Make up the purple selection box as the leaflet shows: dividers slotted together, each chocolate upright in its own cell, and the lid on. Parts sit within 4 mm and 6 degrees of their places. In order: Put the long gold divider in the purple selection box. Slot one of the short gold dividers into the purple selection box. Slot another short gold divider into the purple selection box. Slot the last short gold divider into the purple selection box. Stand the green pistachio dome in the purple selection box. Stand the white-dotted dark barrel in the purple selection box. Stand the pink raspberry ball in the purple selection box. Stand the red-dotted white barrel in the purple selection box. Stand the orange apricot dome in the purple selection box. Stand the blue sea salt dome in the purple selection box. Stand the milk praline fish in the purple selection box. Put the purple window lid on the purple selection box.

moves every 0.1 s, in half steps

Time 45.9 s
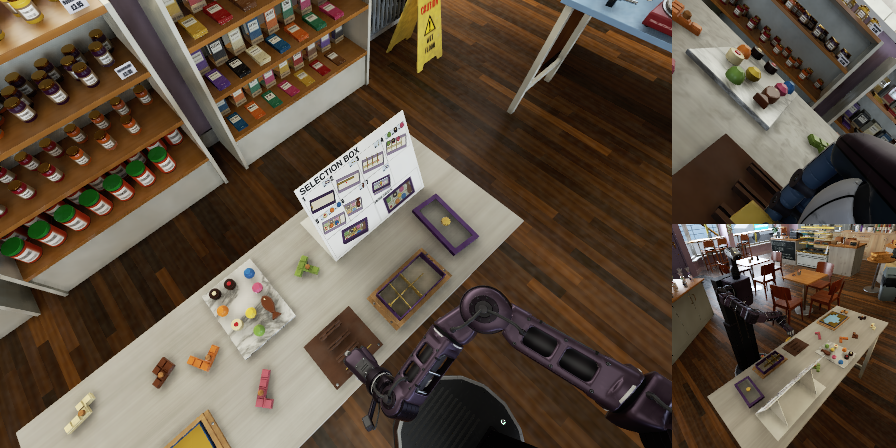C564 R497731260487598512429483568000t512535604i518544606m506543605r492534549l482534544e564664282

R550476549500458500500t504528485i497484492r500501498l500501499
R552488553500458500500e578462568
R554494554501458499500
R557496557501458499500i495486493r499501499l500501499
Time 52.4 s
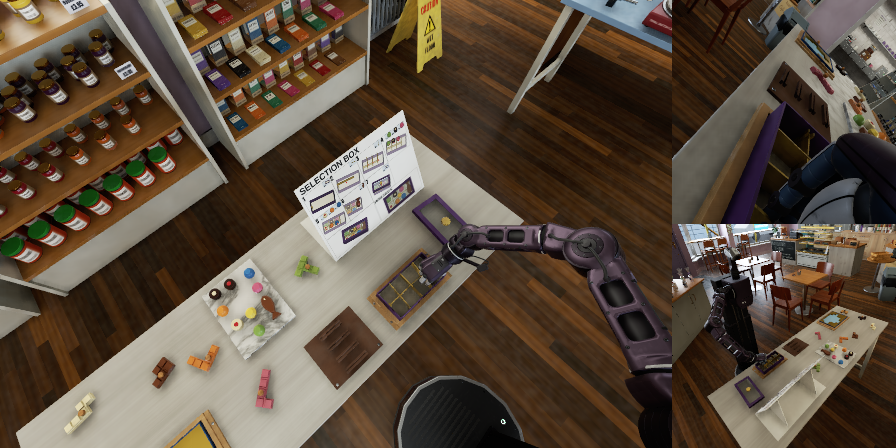C564 R554743317485599496418485445000t513535604i519543606m506543605r491536547l481536542e618660306

hold
hold
R500502497
R500504497
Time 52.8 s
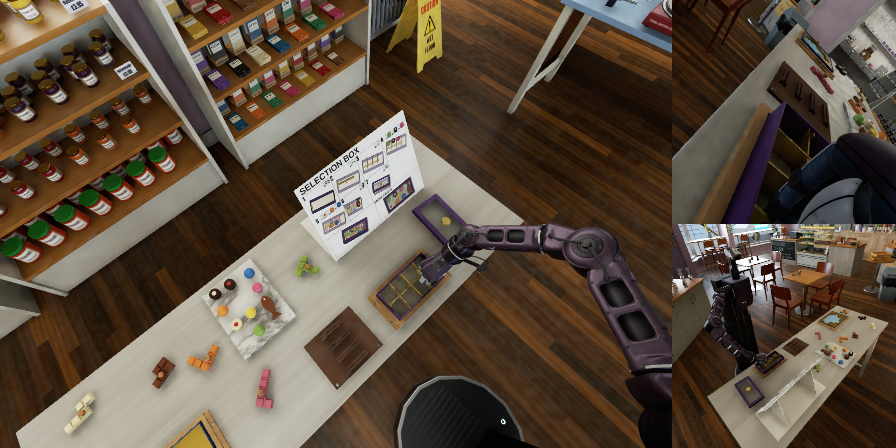C564 R554743317485599496418485445000t513535604i519543606m506543605r491536547l481536542e618660306

R500504497
hold
hold
R501502499500496500500
R501502499500492500500
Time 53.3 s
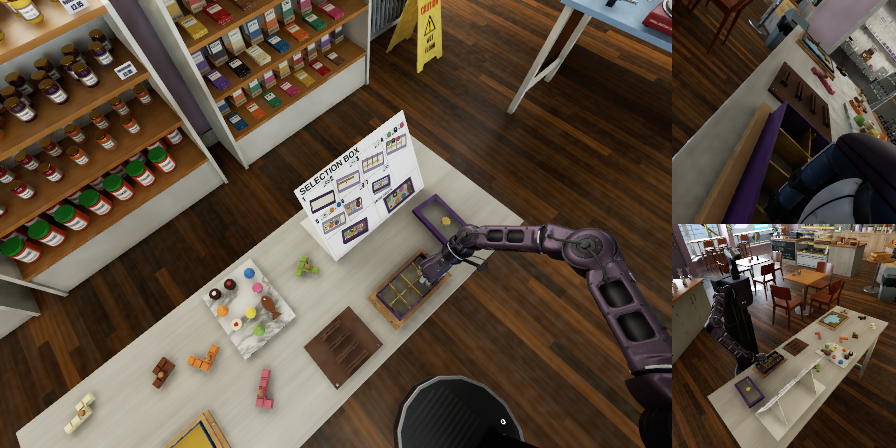C564 R554744317485599496419485443000t513535604i519543606m506543605r491536547l481536542e618660306

R503502500500488500500
R503502500501484499500
R504502501501484499500
R503502500501486499500m498485490
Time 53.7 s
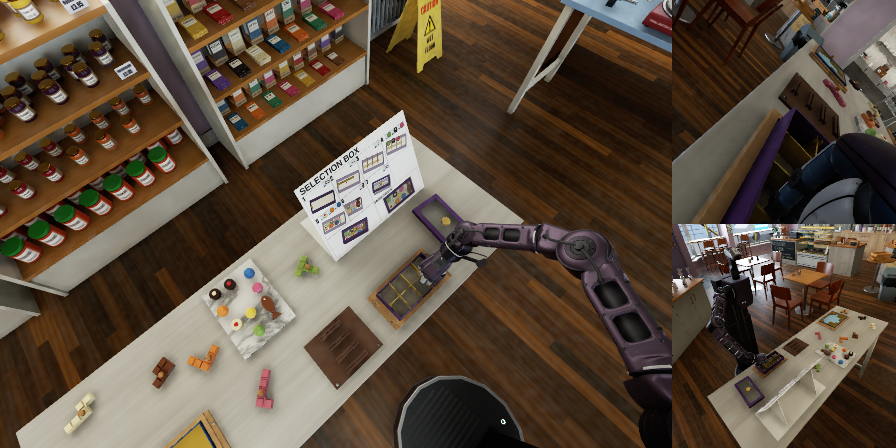C564 R554744318486599495424485436000t513535604i520544606m506543605r491536547l481536542e616661306

R503502500500492500500
R501502499
hold
hold
Rt501515494i498492497m500492496
